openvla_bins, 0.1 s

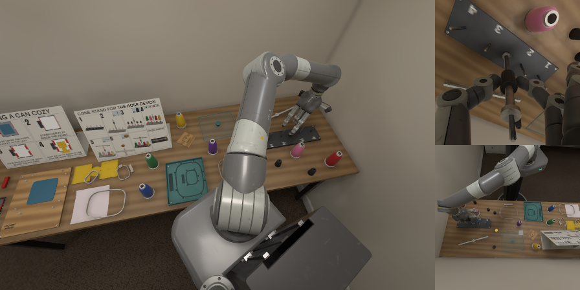R 446 -146 1037, -5 53 85, -73 56 -39, 23, tips 0 -23 175, 30 102 174, 0 23 178, -30 95 176. Base. Head -36 58. Camera 981, 0 -53 -85

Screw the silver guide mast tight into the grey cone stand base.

128 128 128 129 111 101 47 128 127 128 128 127 128 128 130 128 128 128 128 128 128 128 128 128
